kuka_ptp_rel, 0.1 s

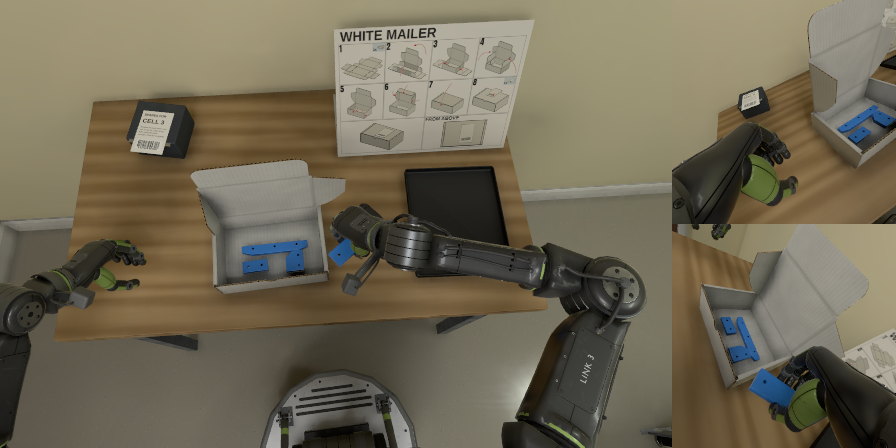R joints 85 43 -85 117 63 -64 43, 466 -75 130, 0 0 -100, 82 58 0, 29, tips 16 23 124, 21 67 126, 4 67 125, -13 67 122, -28 63 109. L joints 21 70 -8 107 85 -67 16, 460 345 140, -5 -33 -94, -99 17 0, 26, tips 15 -26 124, 21 -67 125, 4 -67 126, -12 -67 121, -27 -70 109. Torso joints 424. Base. Camera 208 -12 938, 35 -5 -93, -13 -99 0

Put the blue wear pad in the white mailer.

R: PTP_REL {A1 0.15, A2 -4.33, A3 -0.52, A4 -1.36, A5 -2.78, A6 -3.17, A7 6.55}
R: GRIP(14.4)
L: PTP_REL {A1 -0.18, A2 0.00, A3 0.04, A4 0.01, A5 -0.03, A6 0.13, A7 -0.04}
L: GRIP(26.2)
SET_torso({t1 0.8})
